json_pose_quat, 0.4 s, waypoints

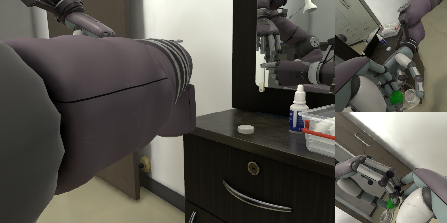R 538 -194 707, -18 98 0, 98 18 0, 35, tips 15 7 140, 15 76 141, 7 37 66, -9 37 58, -23 35 52. L 554 -194 715, -2 -3 -100, -35 94 -2, 23, tips 15 -23 139, 24 -60 140, 7 -61 140, -9 -37 57, -23 -35 52. Camera 92 -680 789, 81 54 -21, 55 -84 -4
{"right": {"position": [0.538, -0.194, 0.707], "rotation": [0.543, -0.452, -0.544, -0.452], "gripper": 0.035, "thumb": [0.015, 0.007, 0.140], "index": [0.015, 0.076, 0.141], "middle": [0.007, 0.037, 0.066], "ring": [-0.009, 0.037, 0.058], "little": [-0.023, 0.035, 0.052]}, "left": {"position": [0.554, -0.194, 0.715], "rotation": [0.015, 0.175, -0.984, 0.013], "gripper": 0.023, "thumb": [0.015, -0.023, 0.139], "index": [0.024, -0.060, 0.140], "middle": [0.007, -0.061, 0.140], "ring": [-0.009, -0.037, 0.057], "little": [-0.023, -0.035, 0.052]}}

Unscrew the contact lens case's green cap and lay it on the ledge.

{"right": {"rotation": [0.546, -0.456, -0.541, -0.448], "gripper": 0.038, "thumb": [0.015, 0.005, 0.140], "index": [0.015, 0.077, 0.141], "middle": [0.007, 0.037, 0.065]}, "left": {"rotation": [0.014, 0.174, -0.984, 0.019], "gripper": 0.008, "thumb": [0.015, -0.035, 0.136], "index": [0.023, -0.055, 0.139], "middle": [0.006, -0.055, 0.138]}}
